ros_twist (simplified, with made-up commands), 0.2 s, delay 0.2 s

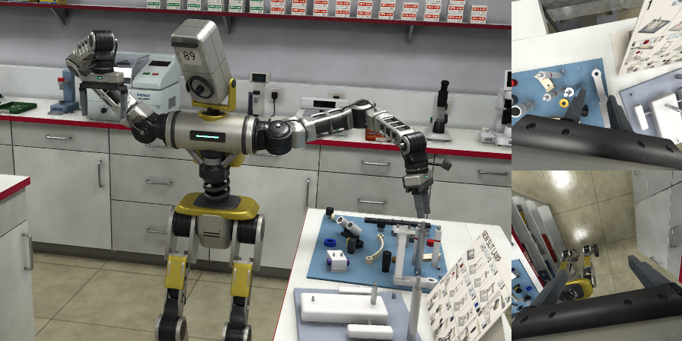R 301 -269 483, 0 0 -100, 0 -100 0, 110. L 208 688 236, 11 24 -97, 91 -41 0, 39. Base. Camera 2003 468 846, -95 -15 -28, -17 98 4

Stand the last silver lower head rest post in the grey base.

right_twist: {linear: {x: 0.000, y: 0.000, z: 0.000}, angular: {x: 0.00, y: 0.00, z: 0.00}}
right_gripper: {position: 0.110}
left_twist: {linear: {x: -0.089, y: 0.014, z: -0.064}, angular: {x: -0.01, y: 0.00, z: 0.06}}
left_gripper: {position: 0.039}
cmd_vel: {linear: {x: 0.000, y: 0.000}, angular: {z: 0.00}}
